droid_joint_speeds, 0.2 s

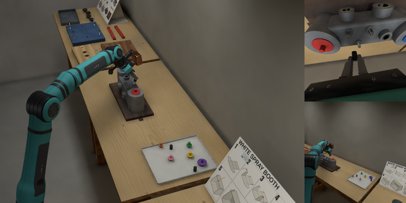R joints -35 18 76 -21 59 40, 830 446 1006, 55 0 -83, -2 100 -1, 15. Camera 108 -1276 2167, 35 73 -58, 90 -44 0

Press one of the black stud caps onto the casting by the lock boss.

[-0.04, 0.04, -0.02, -0.02, 0.00, 0.05, 1.00]
